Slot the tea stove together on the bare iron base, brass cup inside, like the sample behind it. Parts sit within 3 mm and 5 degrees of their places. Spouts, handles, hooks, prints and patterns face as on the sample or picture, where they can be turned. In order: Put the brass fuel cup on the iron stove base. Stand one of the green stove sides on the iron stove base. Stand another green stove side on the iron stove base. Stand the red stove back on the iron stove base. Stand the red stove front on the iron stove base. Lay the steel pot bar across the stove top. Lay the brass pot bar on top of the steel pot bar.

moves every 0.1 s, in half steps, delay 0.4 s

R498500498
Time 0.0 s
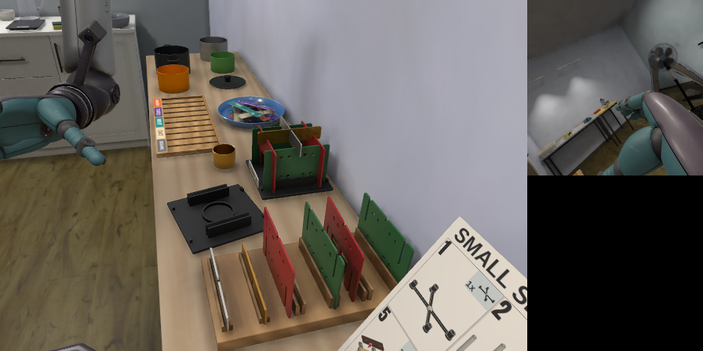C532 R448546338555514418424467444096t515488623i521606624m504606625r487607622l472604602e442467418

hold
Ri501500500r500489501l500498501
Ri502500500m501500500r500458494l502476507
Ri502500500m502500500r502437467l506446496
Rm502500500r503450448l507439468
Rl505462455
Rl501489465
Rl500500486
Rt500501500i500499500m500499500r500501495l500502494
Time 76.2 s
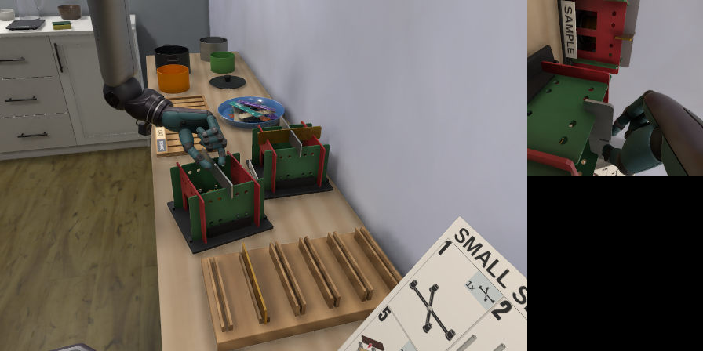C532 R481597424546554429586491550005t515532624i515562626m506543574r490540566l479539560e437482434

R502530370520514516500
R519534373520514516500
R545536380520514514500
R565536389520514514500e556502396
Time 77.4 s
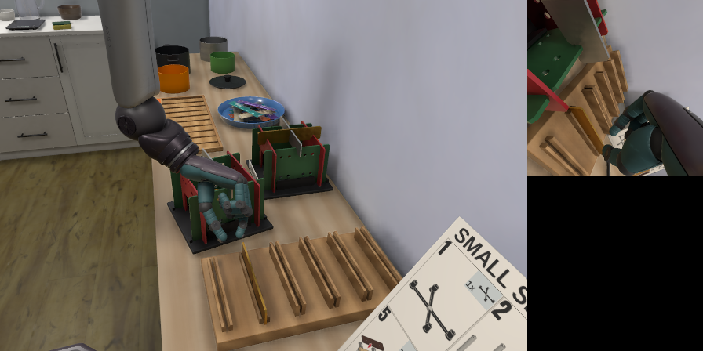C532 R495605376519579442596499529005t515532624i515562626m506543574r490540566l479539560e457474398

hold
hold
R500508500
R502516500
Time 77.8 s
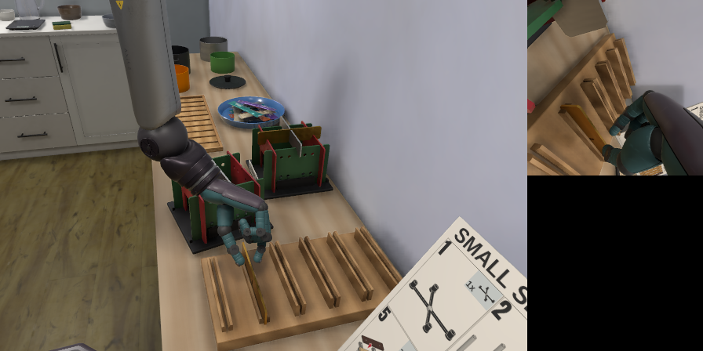C532 R501611371515582444596501527005t515532624i515562626m506543574r490540566l479539560e461479393

R502524500
R502528500t500504500i501495500
R500528500
R498524500t500504500i501494500
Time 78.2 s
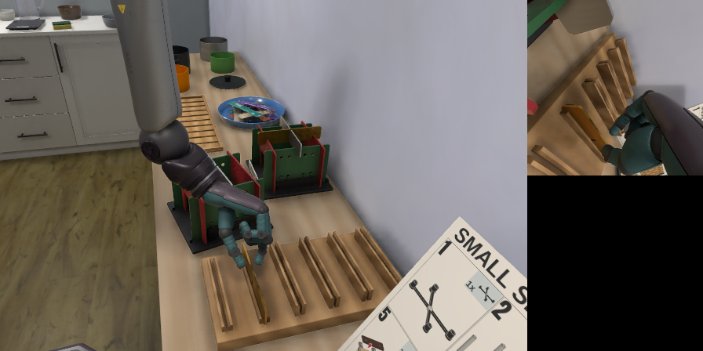C532 R501612371515582444596500527005t515532624i515562626m506543574r490540566l479539560e461480392

R498514500502500498500t500504500i500494500
Rt500504500i500495500
Rt500504500i501495499
Rt500504500i500498499
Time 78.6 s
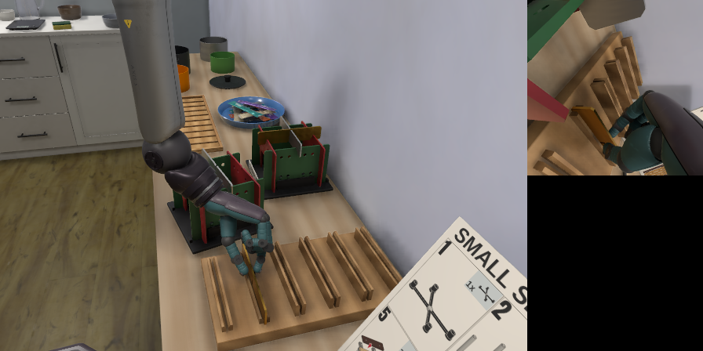C532 R502617371515582444596500527000t515535624i516558626m506543574r490540566l479539560e462485393

Rt500503499i501494498
Rt501507497i502489496m500500498r500501498l500500498
Rt501508496i502486495m500500497r500500497l501500497
Ri502488496m500500497r500500497
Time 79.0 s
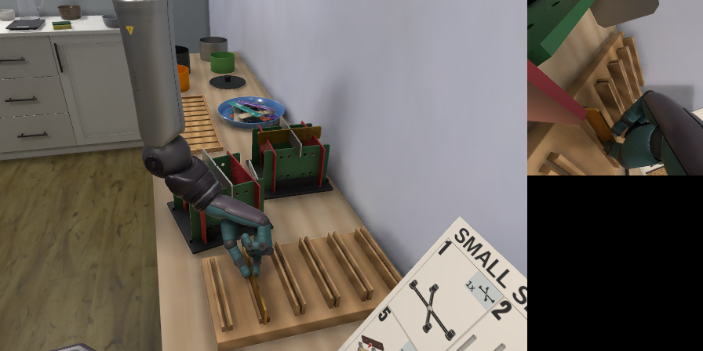C532 R502618371516582445596499527000t515539625i516554626m506543574r490540566l479539560e463486393

R498492500t501509497m500500497r500500497l501501497
R498478500m500500497r500500497
R498452500m500500497r500500497l500500498
R498426500500498500500m500500497r500500497l500500498e475430494
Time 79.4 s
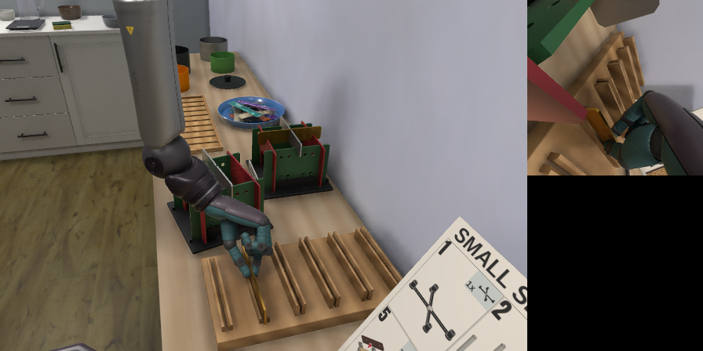C532 R502618371516582445596499527000t515539624i516553626m506544572r490540563l479539557e463487392

R495402507500492500500e463406490
R489384516500482500500m500500497r500501497l500501498e450390483
R483386528500470498500
R478400535500462498500
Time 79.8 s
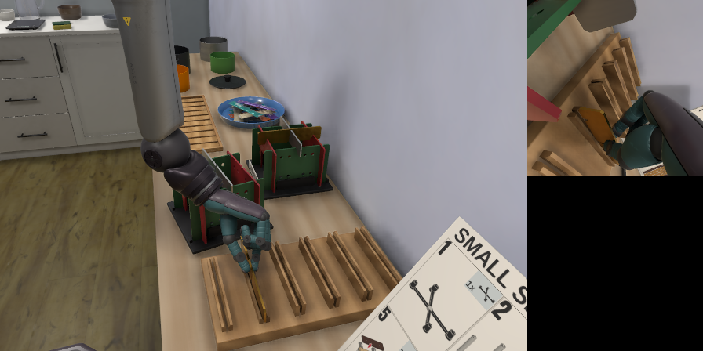C532 R502614371516582445596499527000t515539624i517552626m506544568r490540560l479540554e462484392

R475424540500456498500m500501498r499501499l500501499
R475442542500454498500
R473456542502452498500
R473466542502452498500r500502499
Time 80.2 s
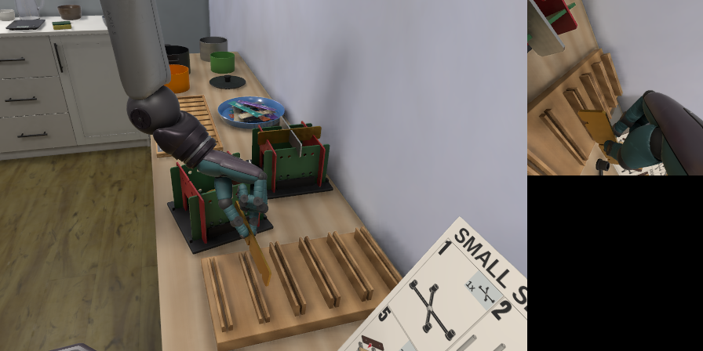C532 R501596374522582447593499538000t515538624i517552626m506544565r490541557l479541552e455467390

R474474544502452498500
R475480542502452498500
R475484542502452498500
R475488542502452498500
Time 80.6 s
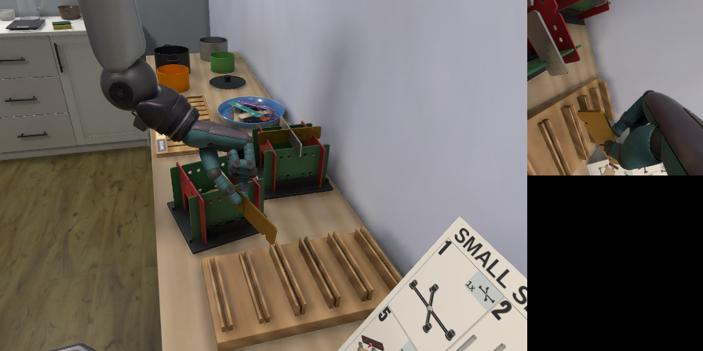C532 R497587382536582455579498561000t515539624i517552626m506545563r490542556l478541551e448456385

R475490540502454498500
R475494540502454498500
R477494543504452499500e501502460
R477496543504452501500e501504460
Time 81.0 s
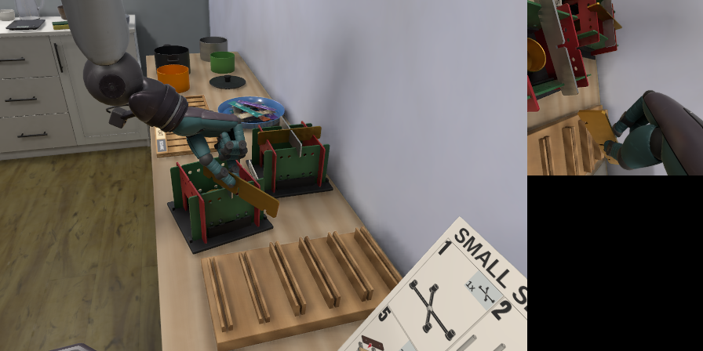C532 R493583390548582468560497580000t515539624i517552626m506545563r490543556l478541551e446453379

R477498541504452501500
R477498541502452500500
R477498541502452498500
R477498543504452499500
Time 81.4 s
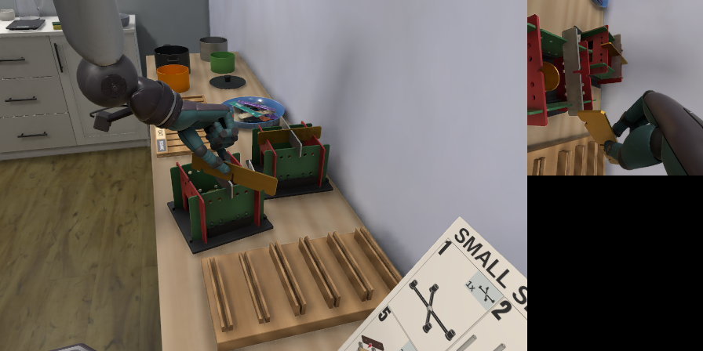C532 R490582397555582483536495593000t515539624i517552626m506545563r490543556l478541551e446452374

R477500541504452501500
R479502541504452501500t502511497i501491497
R479504541502452500500
R479506541502454500500
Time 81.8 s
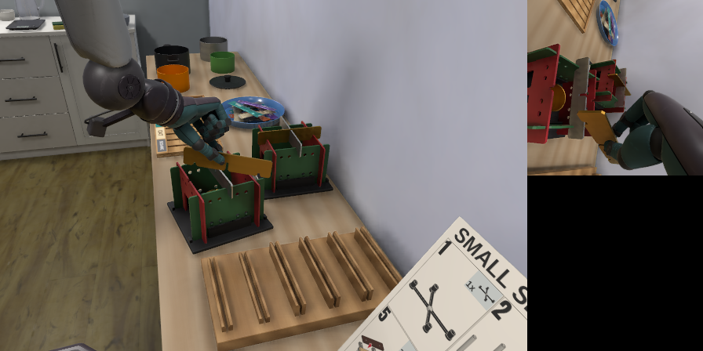C532 R486582405558582500509494599000t515539624i517552626m506545563r490543556l478541551e446453369

R479508539502456500500
R480512535502460500500
R483516528502466500500
R488520520502476502500
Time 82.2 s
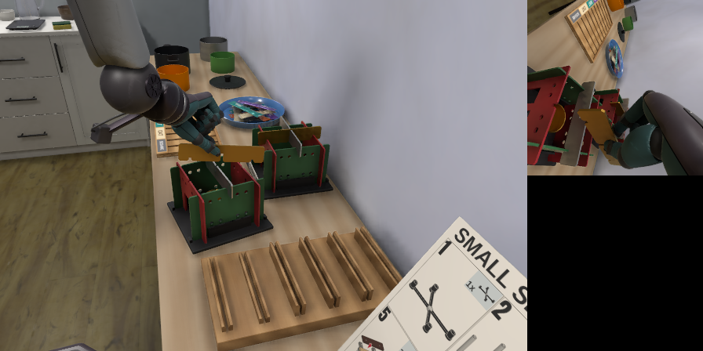C532 R483583413555582517481492598000t515539624i516553626m506545563r490543556l478541551e447455367

R492518513502484502500
hold
hold
hold
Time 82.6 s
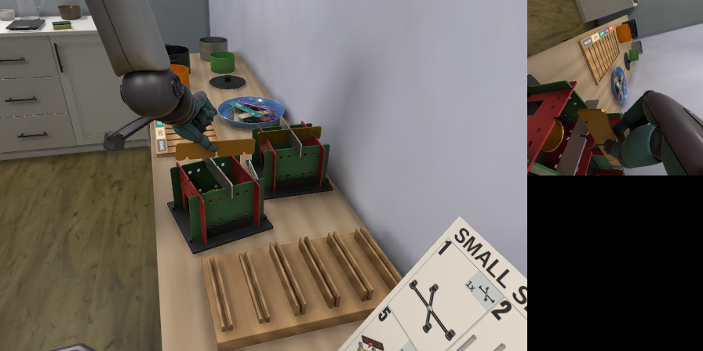C532 R480585419550582528462491592000t515539624i516553626m506545563r490543556l478541551e450458368

hold
R498506500503498494500
R498514500508498491500
R498522498510498490500
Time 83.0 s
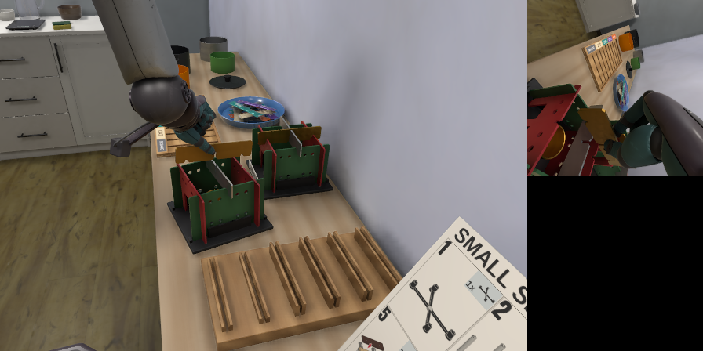C532 R479587421547582532456490589000t515539624i516553626m506545563r490543556l478541551e452460369

R498524498510498491500
R496526497
R496526499
R496526499
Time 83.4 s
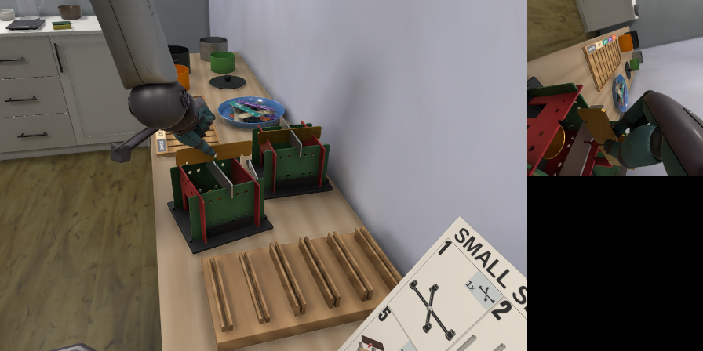C532 R479589421549580535455490589000t515539624i516553626m506545563r490543556l478541551e453462369

R498526498
R498526498
R496526497
R496526499e512528492
